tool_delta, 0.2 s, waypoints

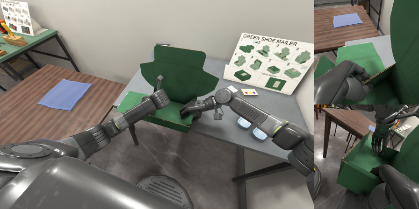R 172 595 359, -8 99 -9, -93 -4 37, 38, tips 17 32 122, 20 85 126, 4 85 126, -13 87 122, -28 85 110. L -26 585 465, 32 84 44, 94 -23 -24, 0, tips 20 -43 123, 24 -56 125, 4 -55 125, -12 -46 119, -28 -53 109. Base. Head 20 51. Camera 624, -1 79 61, 100 1 0

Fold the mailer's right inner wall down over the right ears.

R500502497498501501486t503533485i499477497m501487497r500496500l500500500 L500500501499500500500t504463477i495522489m501515492r500500500l500500500 B500500500 E501499
